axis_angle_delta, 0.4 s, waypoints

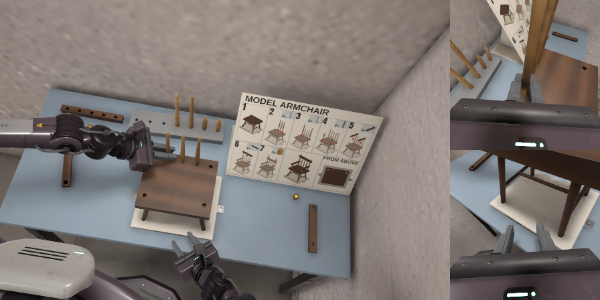R 331 -64 72, 47 67 -58, 82 -57 0, 40. L 506 60 209, 47 -67 -57, -82 -58 0, 12. Base. Camera 99 -167 1191, 44 9 -89, 39 -91 10

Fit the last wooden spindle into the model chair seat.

right position: 0.0 0.0 0.0
left position: 0.0 0.0 -0.1; rotation: 0.65 0.76 -0.01 0.3; gripper: 2.7
base: 0.0 0.0 0.0
